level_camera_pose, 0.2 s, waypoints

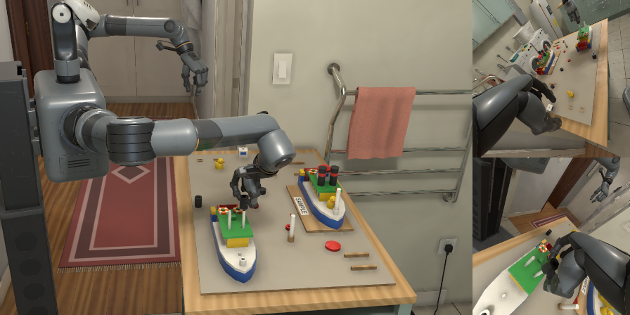R 50 678 1171, -2 100 1, -44 -2 90, 8, tips 17 29 107, 25 62 109, 6 45 63, -14 43 56. L -132 580 1800, -1 100 -1, -78 -1 62, 19, tips 16 -22 124, 26 -71 125, 6 -44 75, -13 -40 66. Base. Camera 1711, 2 42 91, 100 -4 0
R513669543498600501456498590008t500500500i500500500m500500500r500500500 L467645700499600499422499562019t500500500i500500500m500500500r500500500 B500500500

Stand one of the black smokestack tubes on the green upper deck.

R513671543498600501456499590000t501505498i500494497 L467645700499600499422499562020t500501500
